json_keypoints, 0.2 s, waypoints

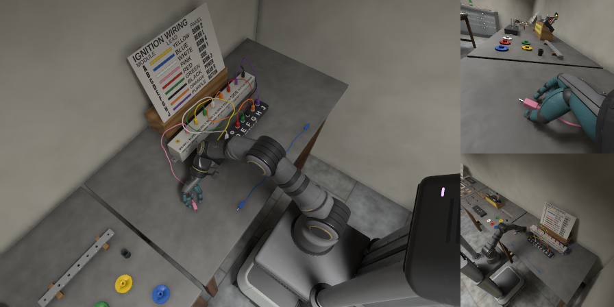R 469 143 878, -47 28 -84, 51 86 0, 16, tips 13 19 104, 13 59 105, 5 36 62. Base. Camera 136 379 1873, 31 -43 -85, -81 -59 1
{"arm": {"points": [525.6, 109.4, 978.5, 459.8, 127.3, 878.2, 478.1, 158.6, 878.3], "thumb": [12.6, 18.9, 104.3], "index": [12.8, 59.3, 105.2], "middle": [5.5, 36.4, 62.3]}, "base": [0.0, 0.0, 0.000]}

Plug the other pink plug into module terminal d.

{"arm": {"points": [522.6, 111.6, 973.5, 457.0, 129.3, 872.9, 475.3, 160.6, 873.0], "thumb": [12.7, 18.5, 104.3], "index": [13.1, 59.5, 105.3], "middle": [5.4, 36.3, 62.4]}, "base": [0.0, -0.2, 0.000]}
